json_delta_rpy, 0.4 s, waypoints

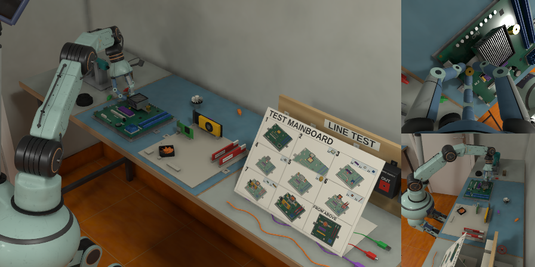R 524 275 43, 0 -37 -93, -92 -37 15, 16, tips 0 -14 147, 16 9 147, -14 9 148. Base. Camera -659 -1385 1148, 58 61 -54, 72 -69 0

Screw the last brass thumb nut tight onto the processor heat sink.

{"arm": {"position": {"x": -0.7, "y": -0.8, "z": 0.0}, "rotation": {"roll": 7.4, "pitch": -16.4, "yaw": -47.3}, "grip": 0.00, "thumb": {"thumb_x": 0.0, "thumb_y": 10.3, "thumb_z": -6.4}, "index": {"index_x": -17.2, "index_y": -8.7, "index_z": -8.3}, "middle": {"middle_x": 13.6, "middle_y": -10.8, "middle_z": -9.5}}, "base": {"forward": 0.1, "left": 0.0, "turn_left": 0.0}}
